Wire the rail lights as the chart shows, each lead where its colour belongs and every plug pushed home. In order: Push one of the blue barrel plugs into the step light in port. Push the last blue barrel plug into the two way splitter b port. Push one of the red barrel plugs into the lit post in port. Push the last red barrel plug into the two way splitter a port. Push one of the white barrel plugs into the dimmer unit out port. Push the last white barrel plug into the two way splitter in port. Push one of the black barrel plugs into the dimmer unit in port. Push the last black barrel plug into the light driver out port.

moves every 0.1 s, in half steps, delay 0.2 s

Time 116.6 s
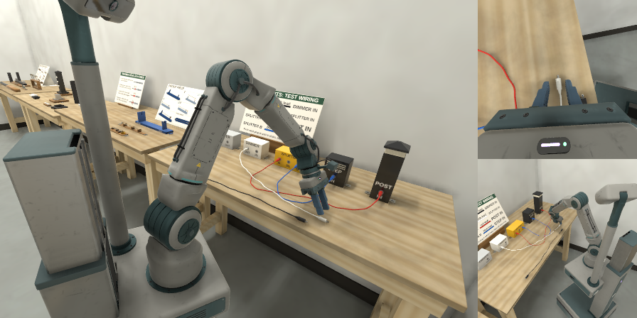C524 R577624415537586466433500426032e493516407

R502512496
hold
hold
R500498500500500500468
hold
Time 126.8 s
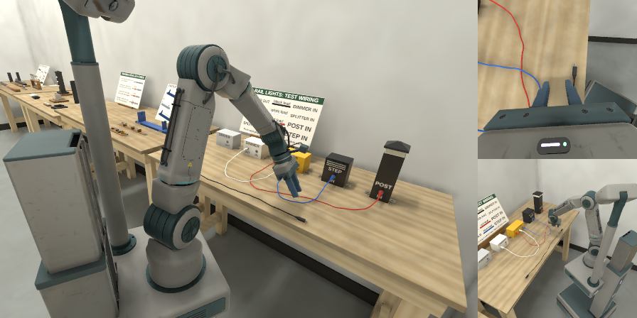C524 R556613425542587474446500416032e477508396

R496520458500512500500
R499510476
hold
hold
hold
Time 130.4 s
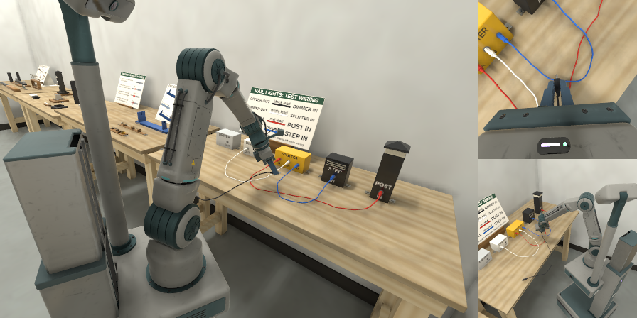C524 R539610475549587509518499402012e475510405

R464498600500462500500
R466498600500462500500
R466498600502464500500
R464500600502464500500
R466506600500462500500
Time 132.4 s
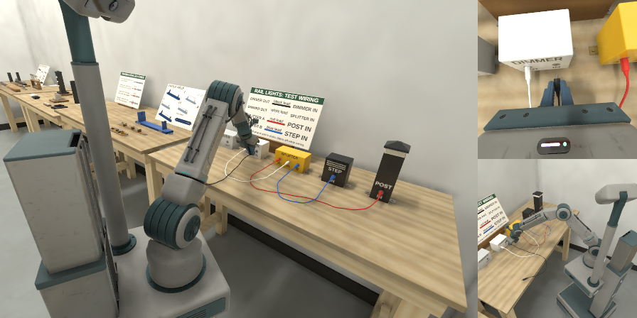C524 R524619537531587539578500438012e488532435

R509500512
R509498510
R509498510
R509500510
R511500511
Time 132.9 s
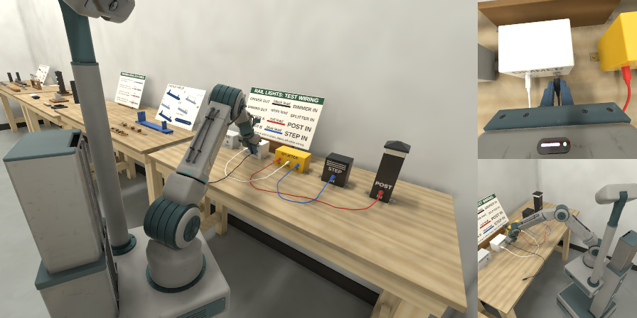C524 R526619540531587539578500438012e489535437

R511500513
R513500515
R513500517
R511500515
hold
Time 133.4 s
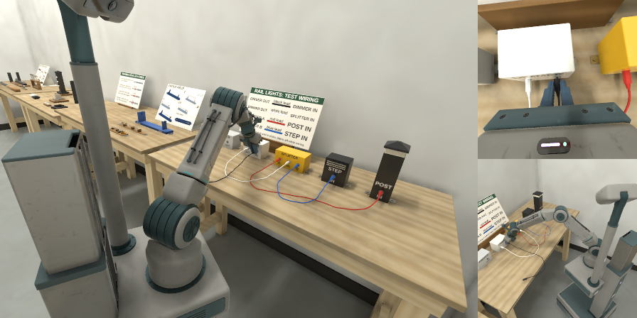C524 R528619541531587538578500438012e491537439

R506500508
R502500504
R500500500
R498500496
hold
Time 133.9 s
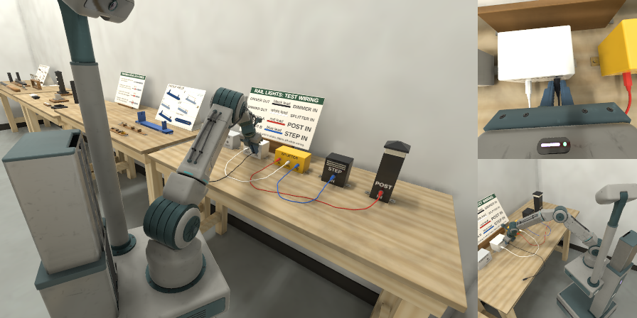C524 R528619541531587539578500438012e490536438

hold
hold
R498498496498500500520
hold
hold
hold
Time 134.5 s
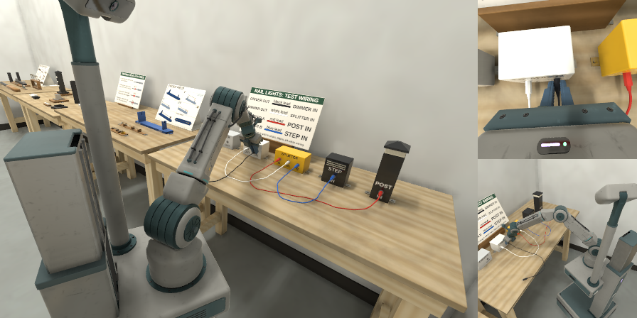C524 R527619541531587539578500438032e490536438

R498490496
R491472488e501482482
R479460475500496500500
R462458460500490500500
R437464456500482500500
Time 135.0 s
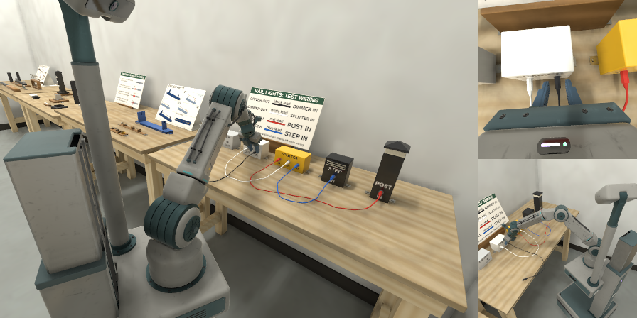C524 R526615539531587539579500438032e490532434

R415476459500474500500
R404492463498470502500
R398498466498468502500
R396500466500468500500
R394500468500468500500
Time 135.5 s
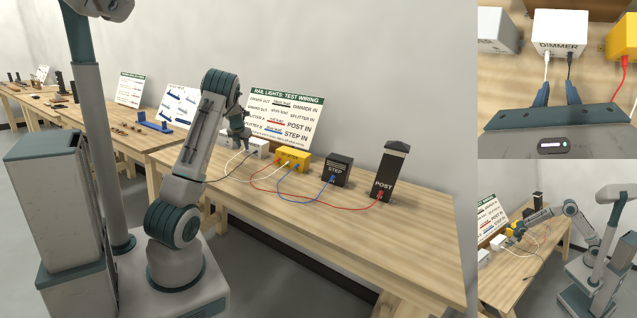C524 R505608529522587545590500456032e483520422

R394502468498468500500
R396502468498468502500
R394502468500468502500
R396502468500468500500
R396506466500468500500
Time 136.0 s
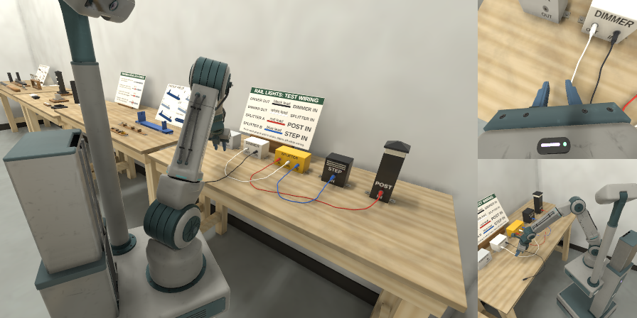C524 R477608520507587549599500485032e477514414

R396512466500468502500
R398520468498468500500
R404528471498470500500e495504510
R420530475500476502500
R443526481500486502500
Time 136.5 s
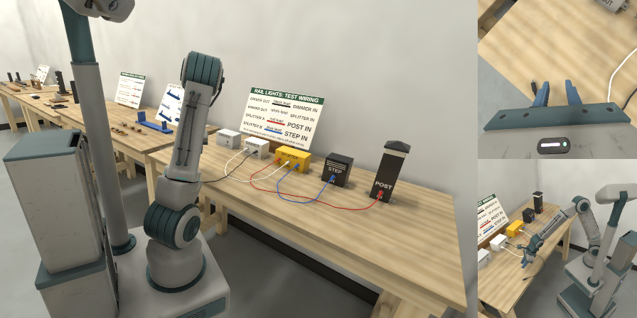C524 R448612511493587549599499515032e473513412

R463518488500494500500
R484508495
hold
hold
R500500500
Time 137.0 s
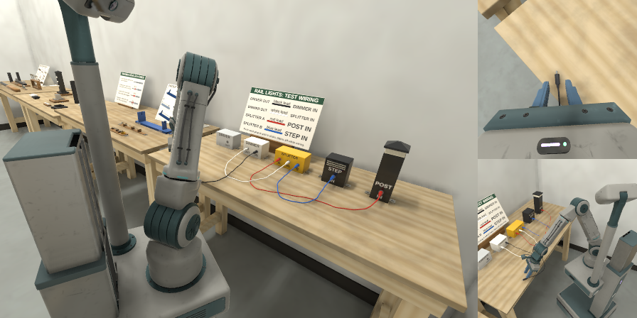C524 R437617508488587549597500524032e470513414

R498508502
R498520508
R497530514500498500500
R495536514
R497534510
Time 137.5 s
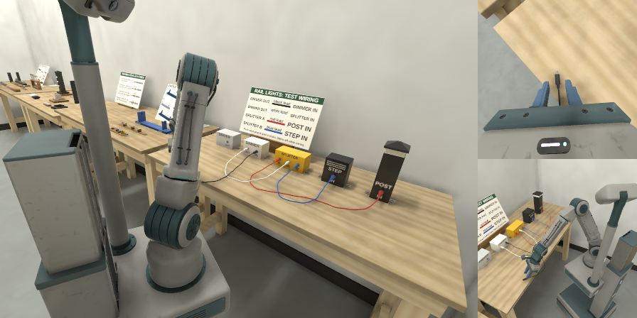C524 R437620509488587548597500524032e470515417

R496526508
R500516504
R500506502
hold
hold
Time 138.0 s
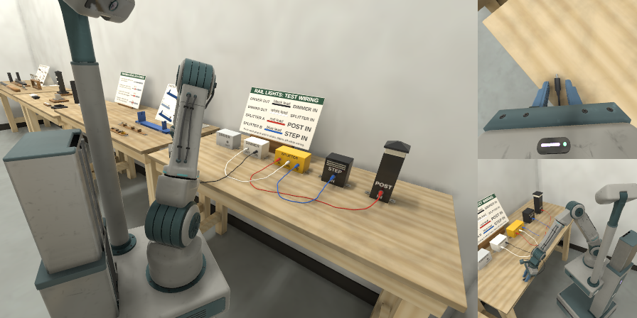C524 R436627512488587548597500525032e468517422

R500500500500500500468
hold
hold
hold
hold
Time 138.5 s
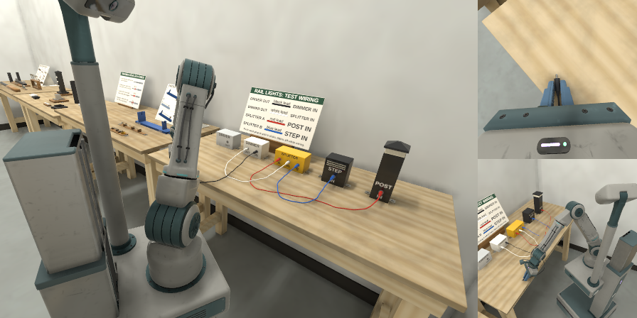C524 R436627512488587548597500525012e468517422

hold
R504478504500502500500
R511456511500506500500
R521440523500516500500
R532438536500528500500
R543448554500534500500
R554464565500534500500
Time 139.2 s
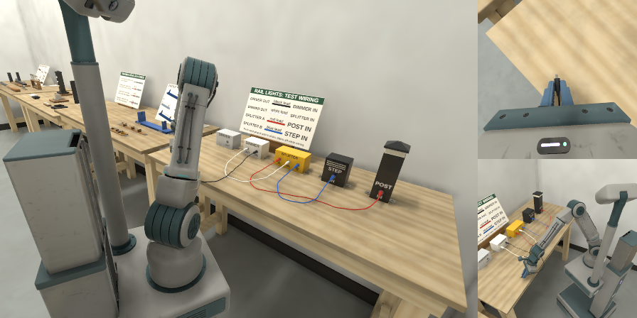C524 R441615517493587549599500513012e469515419

R560482573500536500500
R560490575502536500500
R560494575502536498500
R562496575502534498500
R562498575502534500500
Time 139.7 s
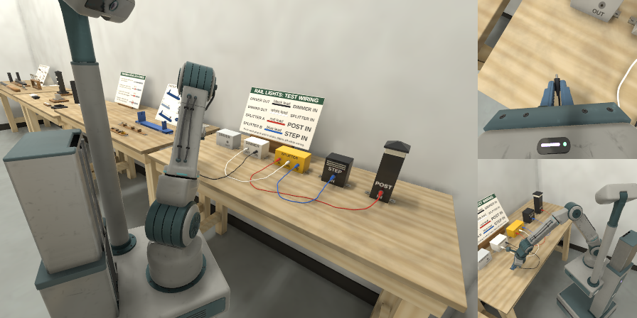C524 R456610536510587548598500480012e467522429

R562498575502536500500
R560504573502536500500
R558512571502534500500
R556522567500532498500
R550530561500530498500
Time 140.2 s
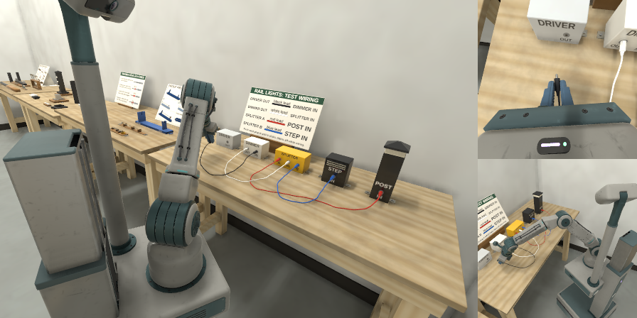C524 R471611554523587544588500452012e466537446

R535534546502518500500
R522528529
R511514513
hold
hold
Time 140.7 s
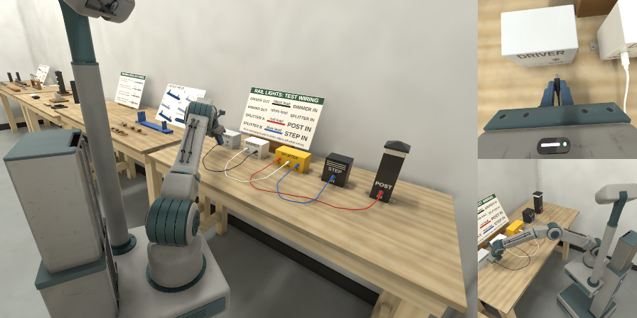C524 R482619566531587539578500438012e466553456

hold
R506500504
R511500509
R513502513
R511502513
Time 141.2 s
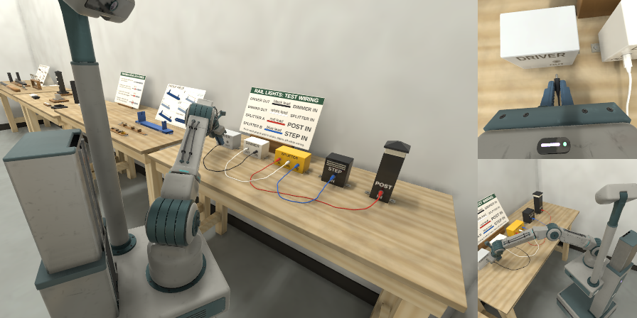C524 R482618567531587539578500438012e466555457

R511500513
R511500511
R509500512
R507500510
R507500510
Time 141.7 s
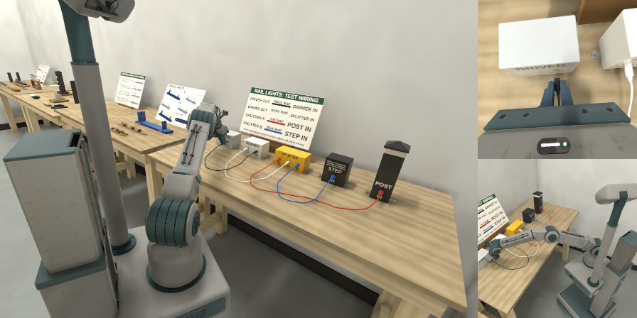C524 R486619571531587539578500438012e467561460

R509500510
R509500514
R511500515
R511500517502500498500
R513500517
